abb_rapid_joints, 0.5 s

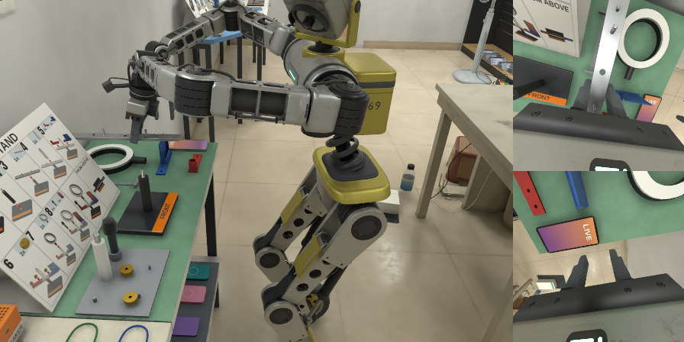R joints 110 54 -123 94 -79 73 -50, 469 -314 898, 0 0 -100, 99 -11 0, 40. L joints 97 0 -97 68 86 -78 -117, 524 -68 948, 25 -4 -97, -12 -99 1, 27. Torso joints 378. Base. Camera 324 1006 1472, -11 -85 -52, -99 12 1
T_ROB_R: MoveAbsJ [109.9,54.5,-122.6,93.6,-79.0,73.5,-49.7], vmax, fine, tool0;
T_ROB_R: g_MoveTo 39.8;
T_ROB_L: MoveAbsJ [97.3,-0.5,-97.3,68.4,86.4,-78.4,-116.9], vmax, fine, tool0;
T_ROB_L: g_MoveTo 27.2;
Set_torso [378.2];
Set_base [0.0,0.0,0.0];

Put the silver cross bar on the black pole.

T_ROB_R: MoveAbsJ [109.6,54.5,-122.6,93.6,-79.2,73.3,-49.6], vmax, fine, tool0;
T_ROB_L: MoveAbsJ [104.4,4.9,-93.9,77.7,92.7,-90.7,-87.2], vmax, fine, tool0;
T_ROB_L: g_MoveTo 0.0;
Set_torso [379.1];
